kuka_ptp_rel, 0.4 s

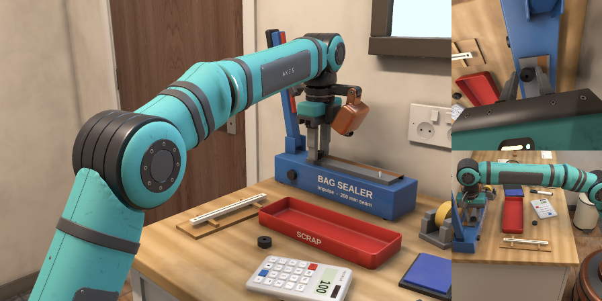R joints -29 29 56 0 94 97, 829 418 100, 0 1 -100, 93 37 0, 35. Base. Camera 246 -423 417, 37 88 -29, 92 -39 -4

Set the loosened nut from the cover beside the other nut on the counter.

PTP_REL {A1 -0.07, A2 -0.01, A3 0.03, A4 -0.20, A5 -0.07, A6 32.01}
GRIP(0.0)
